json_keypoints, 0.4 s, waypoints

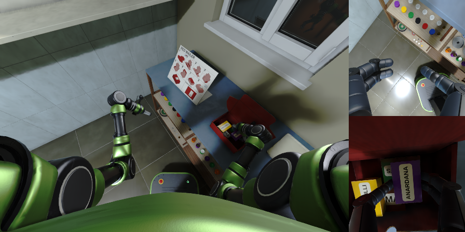R 423 -432 60, 13 -20 -97, -84 -54 0, 49, tips 0 -33 145, 12 33 146, -12 33 147. L 550 217 131, 36 -9 -93, -38 -92 -6, 52, tips 0 36 133, 12 -34 134, -12 -34 134. Base. Camera 100 0 856, 50 0 -87, 1 -100 0
{"right": {"points": [407.0, -408.2, 176.6, 451.8, -413.5, 60.1, 393.6, -451.2, 60.1], "thumb": [0.0, -33.0, 144.8], "index": [11.5, 33.4, 146.3], "middle": [-11.5, 33.4, 146.5]}, "left": {"points": [506.4, 227.7, 241.9, 536.3, 183.3, 128.5, 564.0, 249.9, 132.8], "thumb": [0.0, 35.5, 132.8], "index": [11.5, -33.7, 133.6], "middle": [-11.5, -34.0, 133.8]}, "base": [0.0, 0.0, 0.000]}

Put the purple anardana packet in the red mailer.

{"right": {"points": [405.9, -408.5, 169.6, 444.7, -418.0, 53.2, 398.9, -447.6, 53.1], "thumb": [0.0, -13.9, 140.1], "index": [11.5, 18.4, 143.5], "middle": [-11.5, 17.9, 143.6]}, "left": {"points": [506.4, 227.1, 242.0, 536.3, 182.7, 128.7, 564.0, 249.3, 132.9], "thumb": [0.0, 35.4, 132.5], "index": [11.5, -34.7, 133.6], "middle": [-11.5, -34.3, 133.9]}, "base": [-0.1, 0.0, 0.001]}
